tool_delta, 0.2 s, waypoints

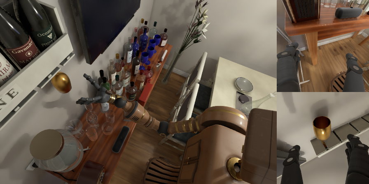R -195 661 402, -79 -61 -2, 2 1 -100, 126, tips 0 -75 145, 23 74 147, 0 74 147, -23 74 147. L 95 1154 -88, -54 51 67, 76 -4 64, 126, tips 0 76 145, 23 -74 147, 0 -74 147, -23 -74 147. Camera 2006, 11 85 52, 99 -12 0

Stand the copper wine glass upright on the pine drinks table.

R505502530499497502486t500512500i500488500m500488500r500488500 L500500500
